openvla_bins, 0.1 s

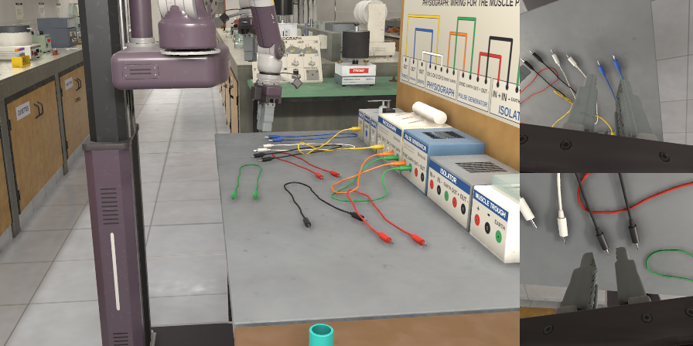R 13 -136 1721, -9 97 23, 40 24 -88, 24. L -30 -380 1943, 1 100 9, 34 -9 94, 24. Base. Camera 1217, -1 -96 -28

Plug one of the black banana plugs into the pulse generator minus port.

126 128 129 127 122 126 65 128 128 128 128 128 128 65 128 128 128
